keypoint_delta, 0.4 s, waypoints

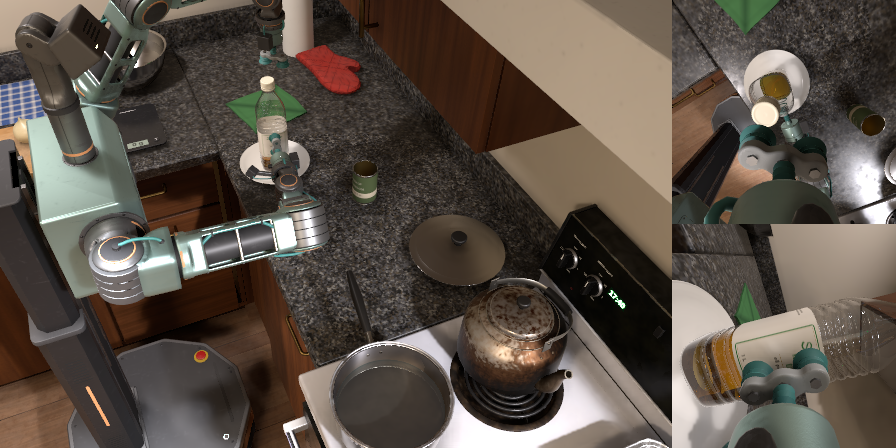R -167 1092 1365, -25 0 97, -1 -100 0, 0. L -156 855 1393, 0 100 2, 93 0 -37, 40. Camera 1192, 0 72 70, 100 0 0

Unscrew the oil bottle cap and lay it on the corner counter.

R500501501501498499501498499 L499549504463499515537499485
